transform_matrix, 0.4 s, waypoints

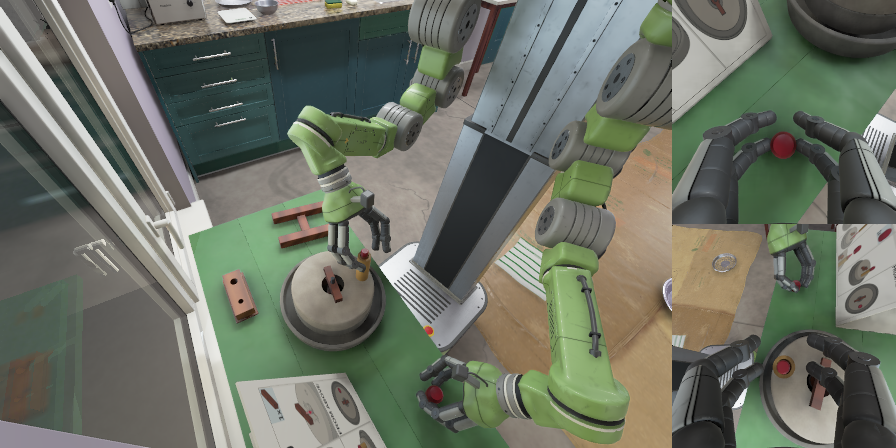R 471 8 175, 0 63 -77, 100 -1 -1, 51, tips 19 -33 147, 18 34 147, -18 34 147, -18 -34 147. L 518 247 26, 29 -52 -81, -87 -49 0, 18, tips 18 17 145, 18 -16 144, -18 -21 146, -18 20 146. Base. Camera 749 223 672, -43 -48 -76, -76 65 1
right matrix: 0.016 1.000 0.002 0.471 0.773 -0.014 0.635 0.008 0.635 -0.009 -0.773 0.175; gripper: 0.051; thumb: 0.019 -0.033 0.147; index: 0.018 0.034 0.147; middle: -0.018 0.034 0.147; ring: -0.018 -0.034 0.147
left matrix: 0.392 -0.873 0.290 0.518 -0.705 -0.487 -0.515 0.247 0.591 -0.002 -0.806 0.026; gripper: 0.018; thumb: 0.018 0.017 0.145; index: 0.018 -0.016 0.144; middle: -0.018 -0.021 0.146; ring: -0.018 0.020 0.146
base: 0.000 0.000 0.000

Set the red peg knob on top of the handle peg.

right matrix: 0.017 1.000 0.001 0.471 0.772 -0.014 0.635 0.004 0.635 -0.010 -0.772 0.186; index: 0.018 0.033 0.147
left matrix: 0.392 -0.873 0.290 0.518 -0.705 -0.488 -0.515 0.247 0.591 -0.003 -0.807 0.026; gripper: 0.024; thumb: 0.018 0.020 0.147; index: 0.018 -0.021 0.147; middle: -0.018 -0.020 0.147; ring: -0.018 0.021 0.147
